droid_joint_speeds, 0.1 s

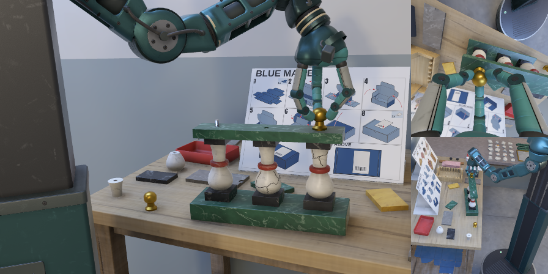R joints 82 42 71 -32 -88 -130, 97 -550 232, 1 1 -100, 75 66 2, 25, tips 0 -21 151, 18 10 151, -18 10 151. Torso joints 812. Base. Camera -714 -151 428, 95 -20 -25, -22 -97 -6

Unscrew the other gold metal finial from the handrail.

[0.27, -0.24, 0.47, 1.43, 0.54, -2.20, 0.93, 0.000, 0.000, 0.000, 0.000, 0.000, 0.000, 0.000, 0.000, 0.000, 0.000, 0.000, 0.000, 0.00]
